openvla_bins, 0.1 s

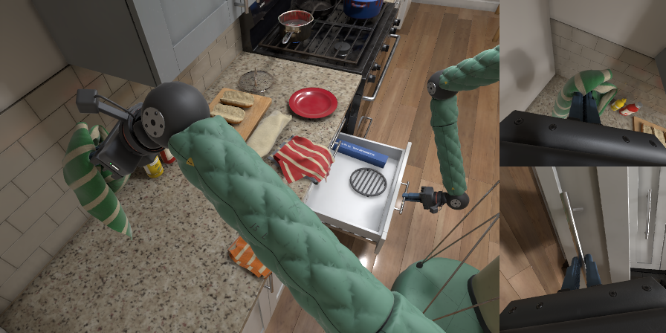R 741 145 1535, -76 0 65, -46 -71 -53, 12. L -258 -18 545, -78 23 59, 23 -76 61, 4. Base. Camera 1366, -8 -64 -76

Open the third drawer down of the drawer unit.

130 129 127 128 128 128 0 128 128 128 128 128 128 2 128 128 128
